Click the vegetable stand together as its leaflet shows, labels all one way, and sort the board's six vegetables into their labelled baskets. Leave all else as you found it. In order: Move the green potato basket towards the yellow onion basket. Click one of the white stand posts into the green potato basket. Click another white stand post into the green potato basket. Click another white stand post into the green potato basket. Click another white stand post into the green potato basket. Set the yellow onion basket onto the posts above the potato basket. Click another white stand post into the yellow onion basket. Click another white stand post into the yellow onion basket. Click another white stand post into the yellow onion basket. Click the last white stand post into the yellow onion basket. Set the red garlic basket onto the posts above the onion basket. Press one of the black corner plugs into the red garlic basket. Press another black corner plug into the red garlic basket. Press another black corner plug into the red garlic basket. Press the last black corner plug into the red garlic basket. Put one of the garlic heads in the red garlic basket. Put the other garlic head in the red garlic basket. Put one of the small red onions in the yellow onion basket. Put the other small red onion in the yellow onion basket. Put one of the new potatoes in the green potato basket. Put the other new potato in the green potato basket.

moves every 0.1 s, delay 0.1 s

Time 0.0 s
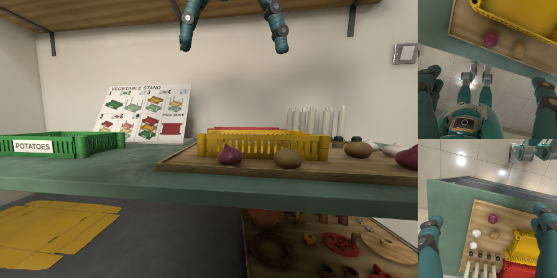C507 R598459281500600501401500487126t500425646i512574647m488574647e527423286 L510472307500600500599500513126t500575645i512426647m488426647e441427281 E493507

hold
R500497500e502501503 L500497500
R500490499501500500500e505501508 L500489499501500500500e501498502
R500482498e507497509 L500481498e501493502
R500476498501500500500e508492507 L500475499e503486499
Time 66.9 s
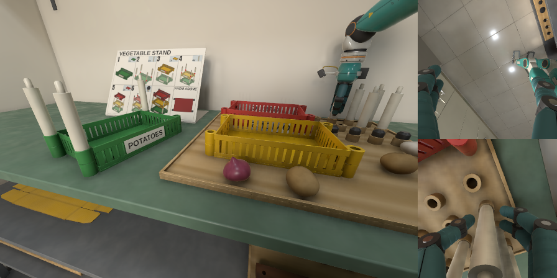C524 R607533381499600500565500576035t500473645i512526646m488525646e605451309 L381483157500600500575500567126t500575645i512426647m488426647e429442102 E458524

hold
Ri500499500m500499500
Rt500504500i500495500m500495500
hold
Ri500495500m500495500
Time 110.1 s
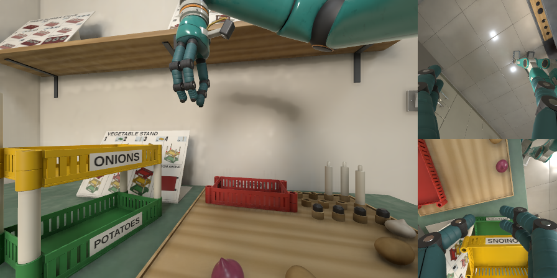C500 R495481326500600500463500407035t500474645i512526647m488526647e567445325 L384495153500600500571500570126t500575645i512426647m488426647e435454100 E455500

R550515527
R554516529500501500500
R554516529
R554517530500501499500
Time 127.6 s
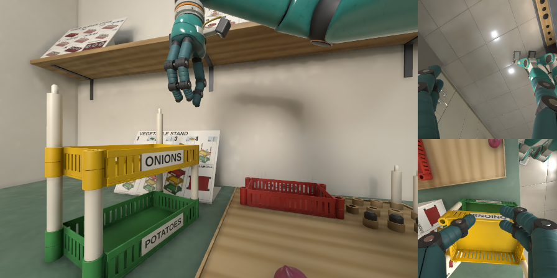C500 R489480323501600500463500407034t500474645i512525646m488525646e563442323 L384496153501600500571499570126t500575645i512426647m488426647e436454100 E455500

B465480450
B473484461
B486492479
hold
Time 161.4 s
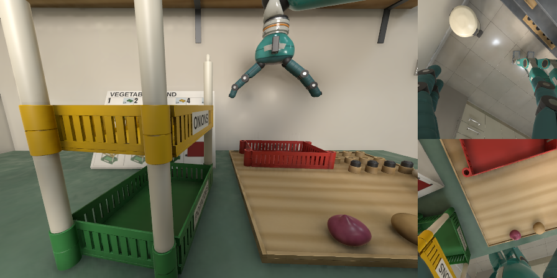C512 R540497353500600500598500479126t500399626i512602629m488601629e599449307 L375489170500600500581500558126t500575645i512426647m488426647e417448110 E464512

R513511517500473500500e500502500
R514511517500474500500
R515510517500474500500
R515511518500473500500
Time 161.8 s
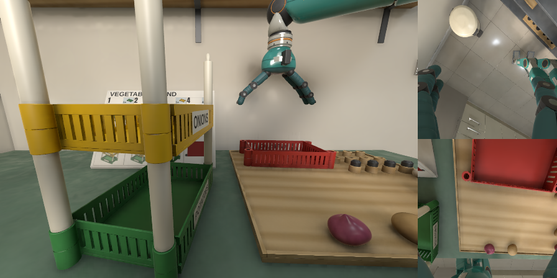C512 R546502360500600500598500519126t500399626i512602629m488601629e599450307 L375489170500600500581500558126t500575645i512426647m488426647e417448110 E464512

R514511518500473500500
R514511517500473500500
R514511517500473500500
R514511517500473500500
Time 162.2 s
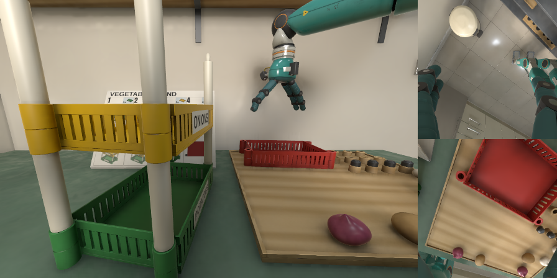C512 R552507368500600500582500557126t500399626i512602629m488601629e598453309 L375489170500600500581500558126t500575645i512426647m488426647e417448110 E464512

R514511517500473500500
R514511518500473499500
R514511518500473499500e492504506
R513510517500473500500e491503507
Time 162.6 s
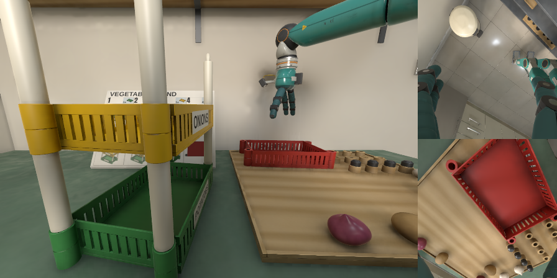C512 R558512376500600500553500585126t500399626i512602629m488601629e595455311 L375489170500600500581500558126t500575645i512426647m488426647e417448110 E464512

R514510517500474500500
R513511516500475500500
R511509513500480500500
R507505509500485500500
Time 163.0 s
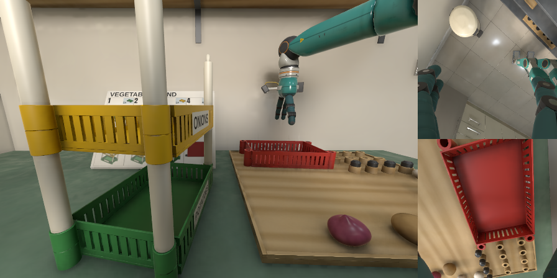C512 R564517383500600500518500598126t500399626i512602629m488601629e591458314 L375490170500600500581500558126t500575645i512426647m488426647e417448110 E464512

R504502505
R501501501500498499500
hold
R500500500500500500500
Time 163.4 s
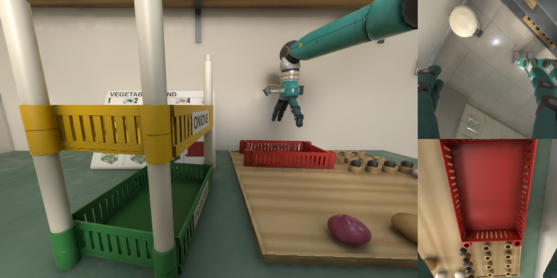C512 R565518385500600499508500600126t500399626i512602629m488601629e590459314 L375489170500600500581500558126t500575645i512426647m488426647e417448110 E464512

hold
hold
R498513502
R497526504
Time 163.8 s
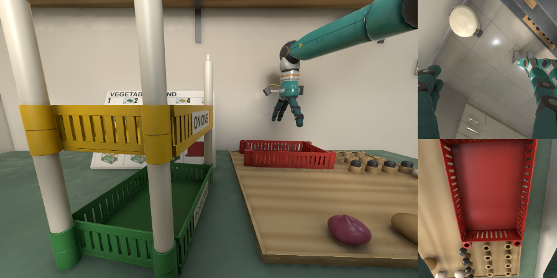C512 R565518385500600500508500600126t500399626i512602629m488601629e590459315 L375489170500600500581500558126t500575645i512426647m488426647e417448110 E464512

R497531505
R497530504501500500500
R498527502
R499525501
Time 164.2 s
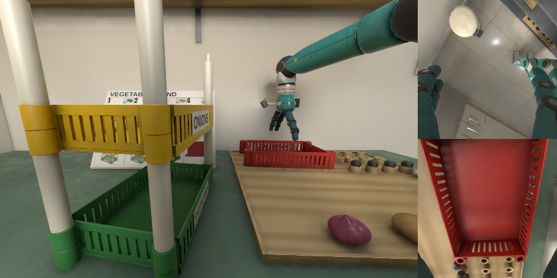C512 R564531387500600500508500600126t500399626i512602629m488601629e588465316 L375489170500600500581500558126t500575645i512426647m488426647e417448110 E464512

R500523501
R500520500
R500512500
hold
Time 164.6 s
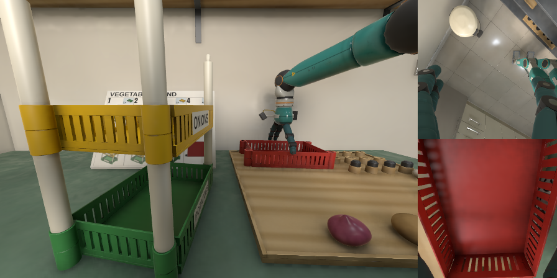C512 R564541387500600500509500600126t500399626i512602629m488601629e588468317 L375489170500600500581500558126t500575645i512426647m488426647e417448110 E464512

hold
hold
Rt500508508i500490506m500490506
Rt500512510i500487508m500487508
Rt500512510i500487508m500487508
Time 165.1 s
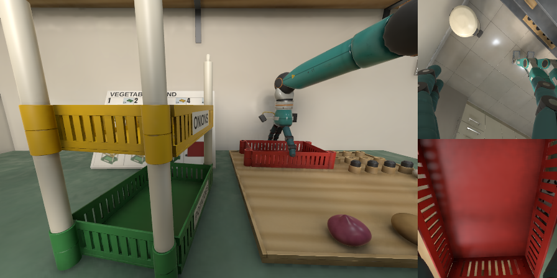C512 R564541387500600500509500600126t500404631i512595633m488594634e588468317 L375489170500600500581500558126t500575645i512426647m488426647e417448110 E464512

Rt500503502i500501500m500501500
Rt500511506i500495503m500495503
Rt500520511i500486508m500486508
Rt500528513i500478511m500477511
Rm500478511
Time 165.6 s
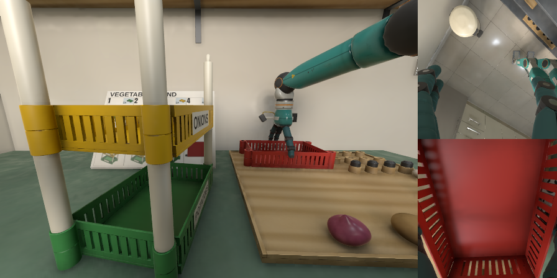C512 R564541387500600500509500600126t500407633i512593634m488593634e588468317 L375490170500600500581500558126t500575645i512426647m488426647e417448110 E464512

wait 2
R499493499
R498478496500502500500
R494461490500506500500
R490450482499510499500e511473490
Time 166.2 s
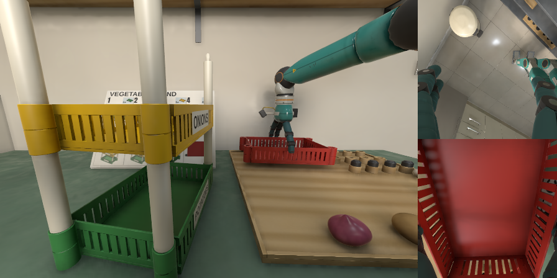C512 R563532385500600500513500599126t500407633i512593634m488593634e590464315 L375489170500600500581500558126t500575645i512426647m488426647e417448110 E464512

R487446476498512499500
R487445474498513499500
R487445474498513499500
R486445475497514499500
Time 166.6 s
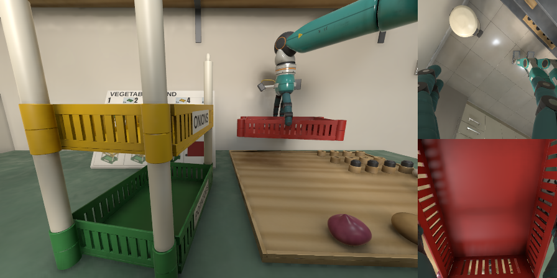C512 R557505372502600497533502594126t500407633i512593634m488593634e595453311 L375489170500600500581500558126t500575645i512426647m488426647e417448110 E464512

R485445474497514499500
R485445474497513499500t500525512i500479511m500478511
R486445474498513499500
R486445474498513499500e491483497
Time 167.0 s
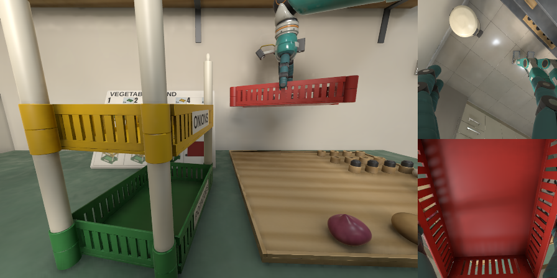C512 R551481361503600494552504585126t500407633i512593634m488593634e594447309 L375489170500600500581500558126t500575645i512426647m488426647e417448110 E464512

R486450477497512499500e488476496 Le500500500
R487458480497510499500e487470493
R488465483498509499500e489469490
R485466482499511499500e489469488
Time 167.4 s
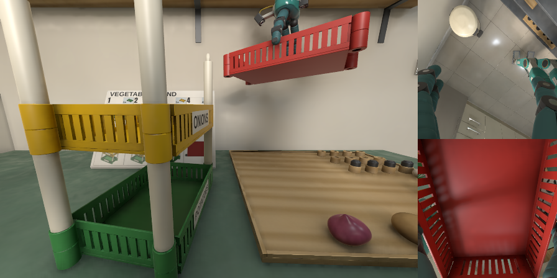C512 R546464352503599490565505576126t500407633i512593635m488592635e590435306 L375489170500600500581500558126t500575645i512426647m488426647e417448110 E464512

R474464477500516499500e485469488
R462467473502520499500e482472490
R451479473504521500500e481478493
R446489475505522500500t500524512m500478511e480483495
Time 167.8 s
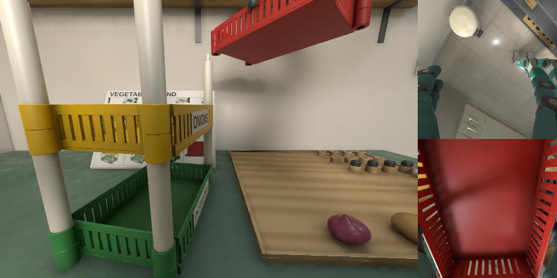C512 R528452341502600494585502553126t500407633i512593635m488592635e583424302 L375489170500600500581500558126t500575645i512426647m488426647e417448110 E464512

R444495477505523501500e476484497
R443498477505523501500e471484497
R443499477504523500500e467484495
R443499477502523500500e461485495
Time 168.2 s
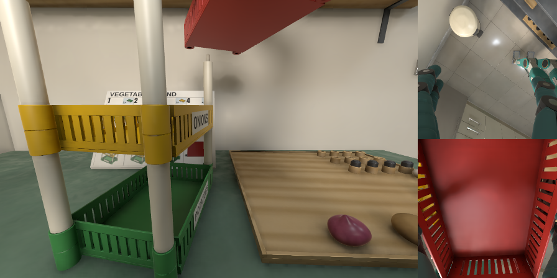C512 R503452331501600500598499520126t500406632i512592635m488592635e570417300 L375489170500600500581500558126t500575645i512426647m488426647e417448110 E464512

R442498477501523501500i500481509m500479510e457486493
R443499478501523501500e454488491
R445499479500523501500e453491490
R452500481500519501500e459495490
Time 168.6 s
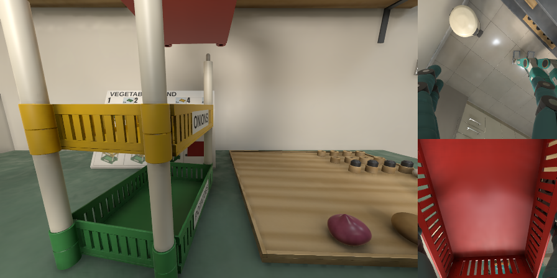C512 R479452321500600500599500486126t500406632i512592635m488591635e550412296 L375489170500600500581500558126t500575645i512426647m488426647e417448110 E464512

R467507487500513501500e473499494
R483511493500507500500
R494504498
R499500500
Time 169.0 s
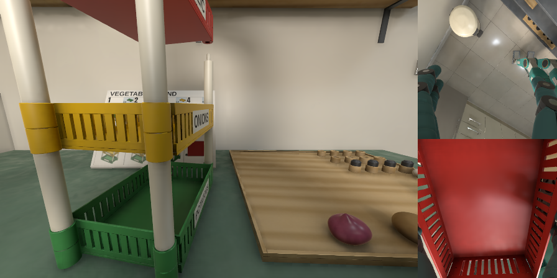C512 R472455318501600500597499476126t500406632i512592635m488591635e542411295 L375489170500600500581500558126t500575645i512426647m488426647e417448110 E464512

R501500500500500501500
hold
hold
E504495
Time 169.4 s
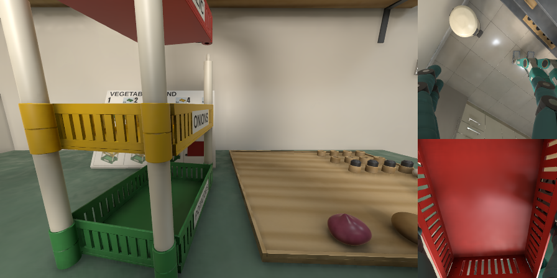C512 R472455318500600500597500476126t500406632i512592635m488591635e542411295 L375489170500600500581500558126t500575645i512426647m488426647e417448110 E464512

R500499500 E516479
E531459
Rt500526513i500483509m500480510 E537450
E529461
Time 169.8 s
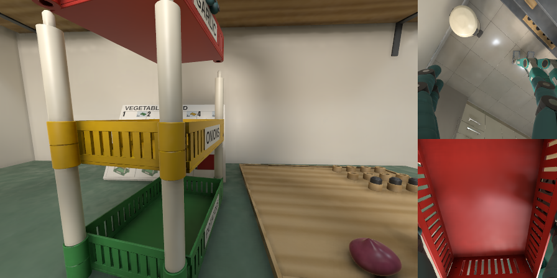C505 R482459321500600500594500467126t500406632i512592635m488591635e549415291 L370493184500600500587500550126t500575645i512426647m488426647e406452120 E470504

hold
hold
hold
hold
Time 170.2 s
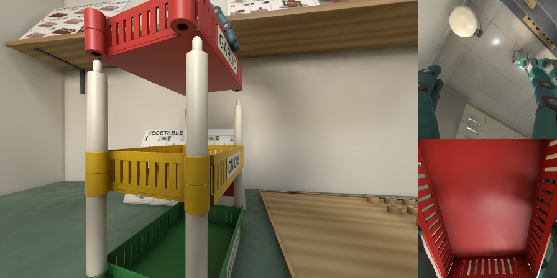C500 R488461322500600500592500461126t500406633i512592635m488592635e553417288 L368495192500600500589500545126t500575645i512426647m488426647e400454126 E473500

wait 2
R502502498499499500500
R504506495499497500500
R505508495499496500500
R505506495499496501500
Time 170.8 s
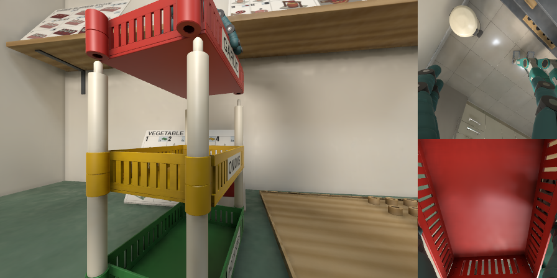C500 R489463321500600499594499465126t500406633i512592635m488592635e556417289 L368495192500600500589500545126t500575645i512426647m488426647e400454126 E473500

R503503497
hold
hold
R500501500
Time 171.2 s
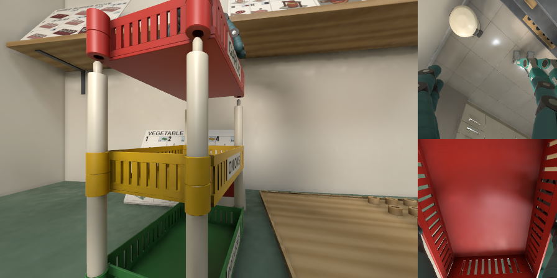C500 R490464320499600498594500467126t500406633i512592635m488592635e558418289 L368495192500600500589500545126t500575645i512426647m488426647e400454126 E473500

R500503500
R500505500
R500507500
R500508500
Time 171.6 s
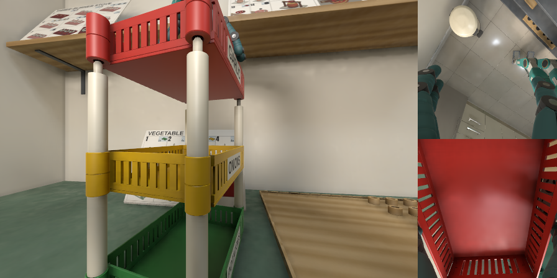C500 R490467320499600498594500466126t500406633i512592635m488592635e558418290 L368495192500600500589500545126t500575645i512426647m488426647e400454126 E473500

R500508499
R500508499
R500507500
R500504500
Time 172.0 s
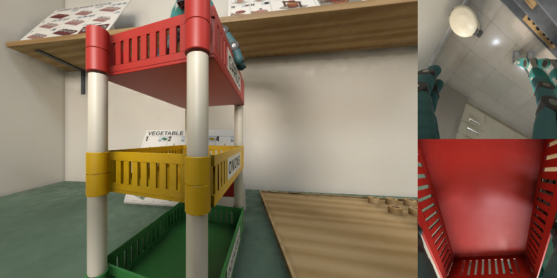C500 R490470320499600498594500466126t500406633i512592635m488592635e559419291 L368495192500600500589500545126t500575645i512426647m488426647e400454126 E473500

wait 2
R500502500t500512507i500491505m500489506
Rt500500501i500500501m500500501
Rt500499499i500502499m500502499
Rt500498498i500503499m500503499
Rt500497497i500503498m500503498
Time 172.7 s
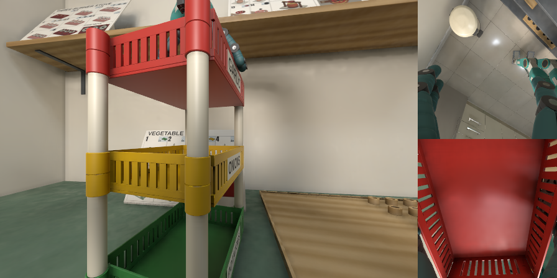C500 R490471320500600498594500466126t500403630i512597633m488596633e559419291 L368495192500600500589500545126t500575645i512426647m488426647e400454126 E473500

Rt500494494i500506496m500506496
hold
Rt500497497i500504497m500504497
hold
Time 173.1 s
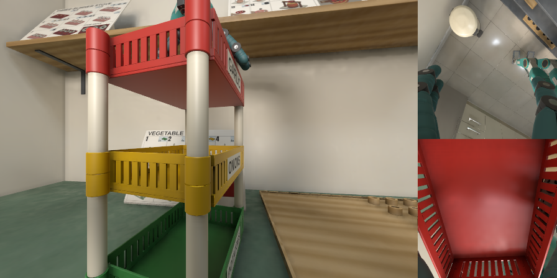C500 R490471320499600498594500466126t500398626i512602629m488602629e559419291 L368495192500600500589500545126t500575645i512426647m488426647e400454126 E473500

hold
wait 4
R500495500
R500486500
R500480499
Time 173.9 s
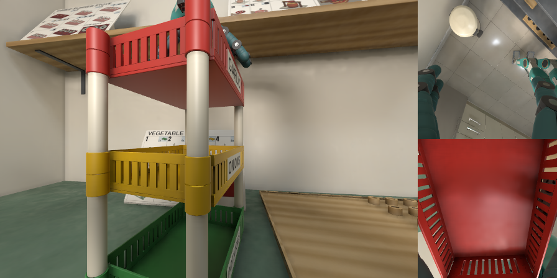C500 R490467320499600498594500466126t500398626i512602629m488602629e558419290 L368495192500600500589500545126t500575645i512426647m488426647e400454126 E473500

R500480500
R500486500
R500494500
hold
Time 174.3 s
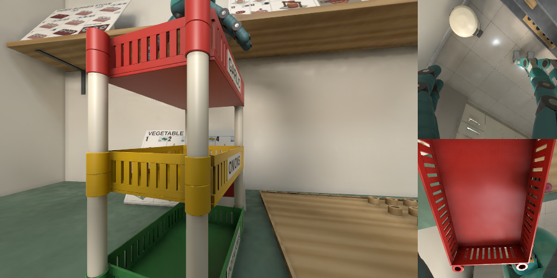C500 R490462320499600498594500467126t500398626i512602629m488602629e557418289 L368495192500600500589500545126t500575645i512426647m488426647e400454126 E473500

hold
R507491501500499499500t500504504i500495503m500496503e502496496
R516483502500498499500t500512510i500487508m500487508e508494494
R527484504500494500500t500512510i500487508
